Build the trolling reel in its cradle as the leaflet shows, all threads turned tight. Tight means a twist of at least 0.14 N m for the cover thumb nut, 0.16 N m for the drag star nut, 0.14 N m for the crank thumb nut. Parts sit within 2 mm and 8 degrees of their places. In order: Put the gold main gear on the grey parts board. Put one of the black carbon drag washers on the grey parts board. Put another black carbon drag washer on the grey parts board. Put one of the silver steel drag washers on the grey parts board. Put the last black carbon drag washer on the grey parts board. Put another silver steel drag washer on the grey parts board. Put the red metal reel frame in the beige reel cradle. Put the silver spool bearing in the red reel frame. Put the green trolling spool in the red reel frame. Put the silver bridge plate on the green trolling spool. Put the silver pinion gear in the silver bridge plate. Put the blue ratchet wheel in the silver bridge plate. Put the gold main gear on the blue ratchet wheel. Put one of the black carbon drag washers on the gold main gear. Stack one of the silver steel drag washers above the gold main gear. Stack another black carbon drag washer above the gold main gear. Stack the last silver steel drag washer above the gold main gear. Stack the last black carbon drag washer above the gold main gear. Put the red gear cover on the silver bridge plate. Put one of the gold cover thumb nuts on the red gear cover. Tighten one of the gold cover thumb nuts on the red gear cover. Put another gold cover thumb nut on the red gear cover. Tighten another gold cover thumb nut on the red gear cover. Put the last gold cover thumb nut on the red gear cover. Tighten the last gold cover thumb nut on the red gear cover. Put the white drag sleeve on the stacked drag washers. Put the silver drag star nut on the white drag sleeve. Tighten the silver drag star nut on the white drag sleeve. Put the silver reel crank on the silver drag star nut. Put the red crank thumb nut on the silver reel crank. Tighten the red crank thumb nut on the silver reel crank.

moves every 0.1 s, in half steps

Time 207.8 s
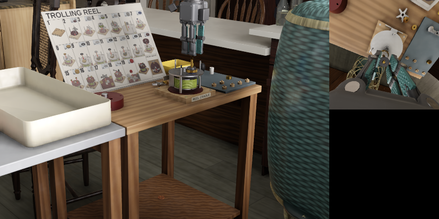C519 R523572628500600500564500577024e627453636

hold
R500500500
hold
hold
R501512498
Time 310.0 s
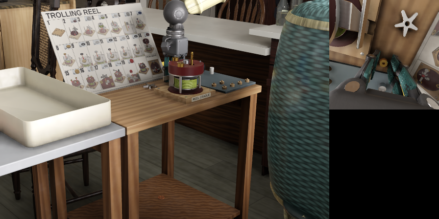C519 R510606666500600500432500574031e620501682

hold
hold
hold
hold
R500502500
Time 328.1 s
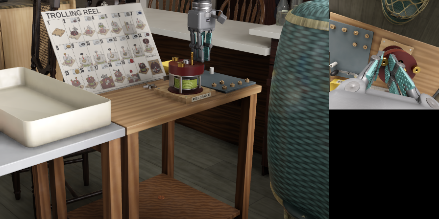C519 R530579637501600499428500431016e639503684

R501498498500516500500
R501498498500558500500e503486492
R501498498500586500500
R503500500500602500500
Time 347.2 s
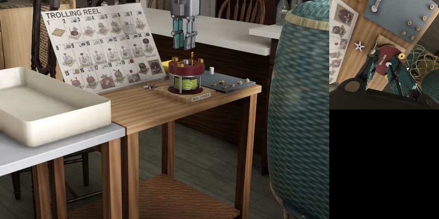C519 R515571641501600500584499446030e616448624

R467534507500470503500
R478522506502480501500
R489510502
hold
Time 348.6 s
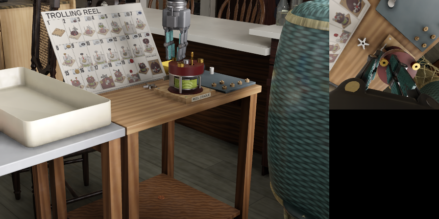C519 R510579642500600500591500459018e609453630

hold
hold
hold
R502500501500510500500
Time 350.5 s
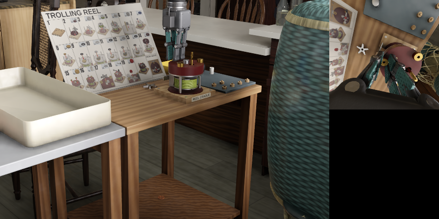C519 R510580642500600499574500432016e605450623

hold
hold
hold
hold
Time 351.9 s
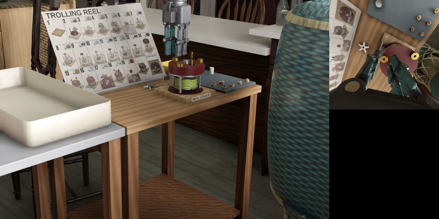C519 R510574641499600499579500438030e609449623

R508448456501480498500
R512456431500468500500
R516480417500460500500
R516508419501460498500e511496498
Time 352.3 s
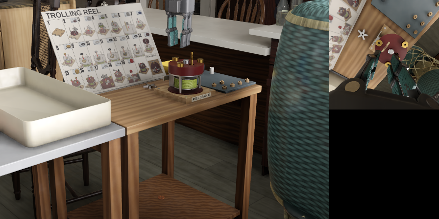C519 R512566628500600500590500457030e616446620

R510536447501472498500
R503550477498488499500
R499546494
R498530499
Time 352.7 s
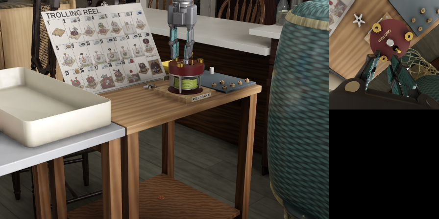C519 R514575621501600500595500468030e612447620

R500512500
hold
R500500500
hold
hold
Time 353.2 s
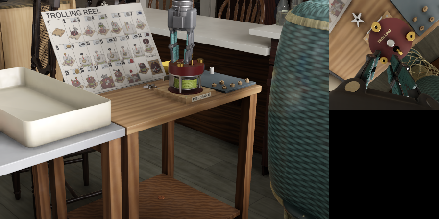C519 R514576621500600500595500468030e611448621

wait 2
R500506500
R500514500
R498518499e492506507
R498516499500500500478
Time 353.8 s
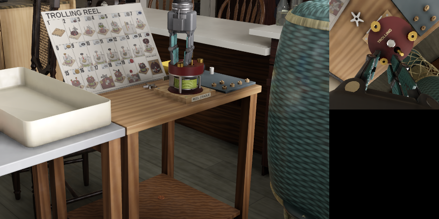C519 R513579621500600500595500468030e610448621

hold
hold
hold
hold
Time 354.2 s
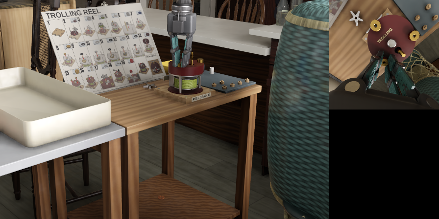C519 R513580621500600500595500468016e609449622

R500500500500510500500
R500500500502522501500
R500500500502528501500
R502500501500526500500
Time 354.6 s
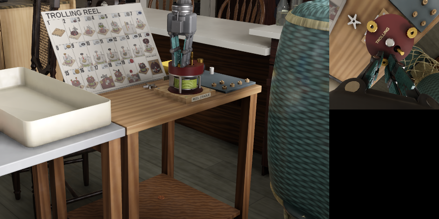C519 R513580621500600500590500457016e608447618

R502500501500518500500
R500500500500496500500
hold
hold
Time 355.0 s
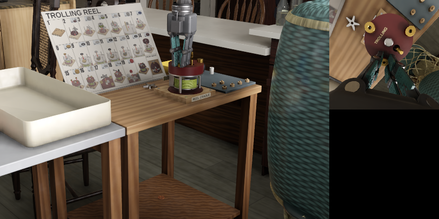C519 R513580621500600500589500455016e608447617

hold
hold
R500500500500498500511
hold
hold
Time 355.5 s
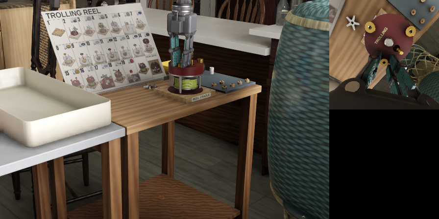C519 R513580621500600500589500455027e608447617

hold
hold
hold
R500486500
R500470500
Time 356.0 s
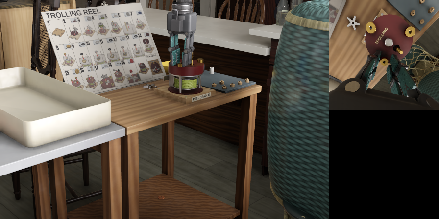C519 R513578621500600500590500455027e609447617

R503450502e532492497
R507438510500496500513e542494504
R518436539500488500500e557500524
R532448567500480500500e569510545
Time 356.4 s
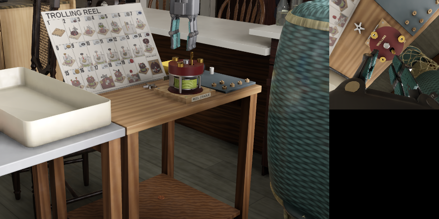C519 R516565626500600500592500461040e618446618

R543482588501474498500e564522564
R549516598501472498500e553530573
R547542596501472498500e541536574
R544552594501474498500e535538572
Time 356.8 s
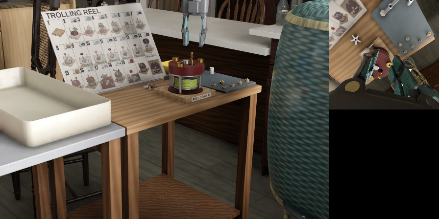C519 R526569647500600500598500480040e631452633

R545558592501474498500e532542570
R544560591501474498500e532544567
R543562588501474498500e530546563
R543562588502474501500e531546561
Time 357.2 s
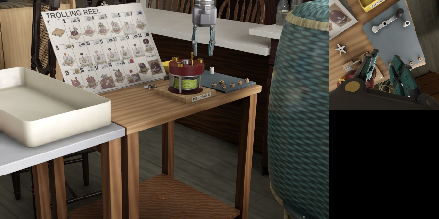C519 R536582666500600499600500499040e638462649

R545564590502474501500e532548560
R543560588503474500500e530550556
R537552576501476498500e526548548
R530540563501480498500e522538537
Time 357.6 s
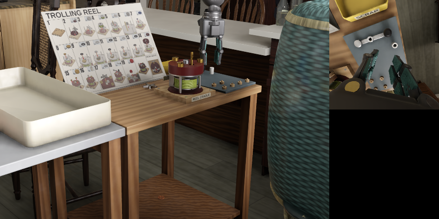C519 R544594684500600499598500517040e645473661

R522526544503486500500e515526524
R514516528503492500500
R505506514
R500502503
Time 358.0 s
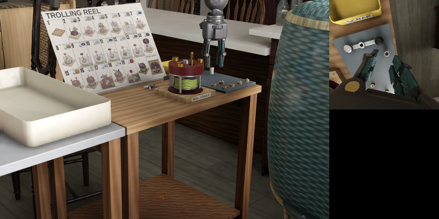C519 R547597689500600500597500523040e648477665

R498500499500500500500
hold
hold
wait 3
R502500504500500500488
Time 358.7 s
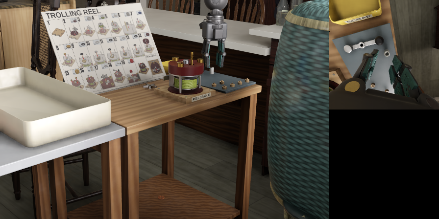C519 R547597689500600500597500523040e647477665

R501502508
R500518507
R499534502
R498530499
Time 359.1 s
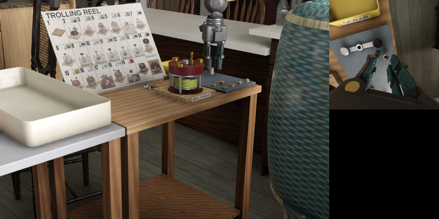C519 R547601691500600500597500523028e646478666

R500516500
hold
hold
R501500498500500500481
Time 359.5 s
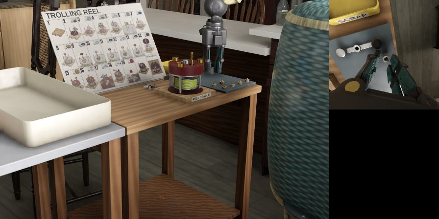C519 R547603691500600500597500523028e645478666

hold
R498498499
hold
hold
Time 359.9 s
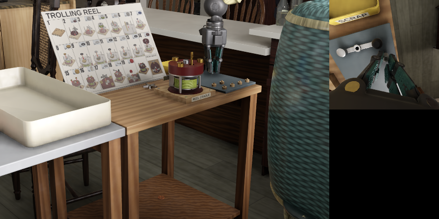C519 R547603691500600500597500523015e645478666

R501500498500500500493
hold
hold
hold
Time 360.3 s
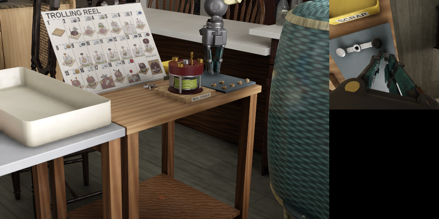C519 R547603691500600500597500523015e645478666

R500468500e515496494
R498438496e525486484
R493428480500498500500e520478477
R484436458500496500500e509474474
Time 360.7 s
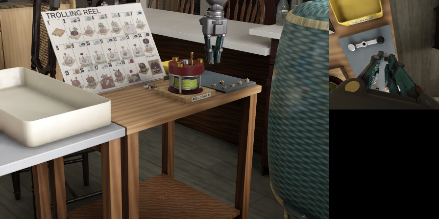C519 R546591688500600500597500524015e649476663

R473438429501492498500e497468468
R467436405500488500500e489462462
R463438391500486500500e484460458
R461442387498488499500e478462460
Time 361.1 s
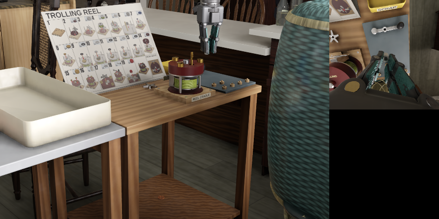C519 R539578668500600501595500532015e647467655

R459450386498488499500e475466461
R459454386497486500500e471468463
R460460381497486500500e466468462
R459464383499486502500e464470462
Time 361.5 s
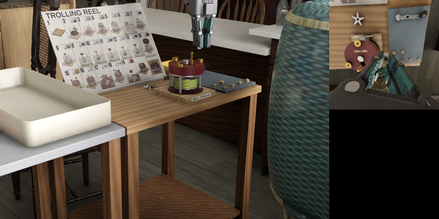C519 R531568643500600501591499541015e640460646

R462474395499488502500e463478466
R468484413497490500500e465484473
R479494439497492500500e472490484
R486500462e480496493
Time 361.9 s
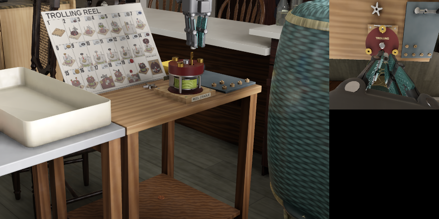C519 R525565627500600501588500547015e633455639

R493502482
hold
R498500499
hold
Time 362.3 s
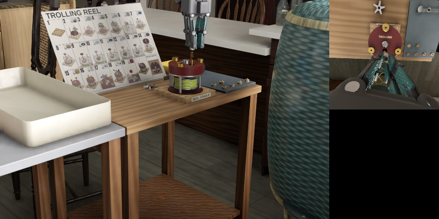C519 R524566625500600500588500547015e632455639

hold
R500500500
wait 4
R501502498
R501506498
